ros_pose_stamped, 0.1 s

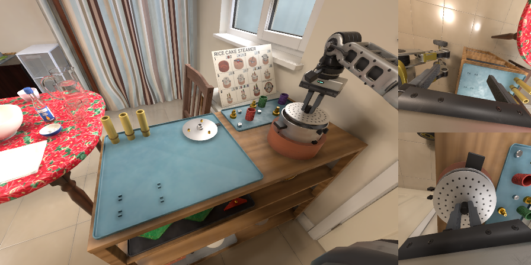R 435 -585 173, 0 0 -100, 94 34 0, 17. L 332 242 273, 0 0 -100, 100 -4 0, 110. Base. Head -22 40. Camera 119 -31 480, 71 -28 -65, -37 -93 0
right_pose: {position: {x: 0.4353, y: -0.5852, z: 0.1726}, orientation: {x: -0.575, y: -0.818, z: 0.000, w: 0.001}}
right_gripper: {position: 0.0170}
left_pose: {position: {x: 0.3319, y: 0.2416, z: 0.2732}, orientation: {x: -0.722, y: -0.691, z: 0.001, w: 0.001}}
left_gripper: {position: 0.1100}
base: {forward: 0.0000, left: 0.0000, turn_left: 0.000}
head: {pan: -0.376, tilt: 0.704}

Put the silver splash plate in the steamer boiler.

right_pose: {position: {x: 0.4369, y: -0.5842, z: 0.1495}, orientation: {x: -0.575, y: -0.818, z: 0.000, w: 0.001}}
right_gripper: {position: 0.0000}
left_pose: {position: {x: 0.3320, y: 0.2415, z: 0.2733}, orientation: {x: -0.722, y: -0.691, z: 0.001, w: 0.001}}
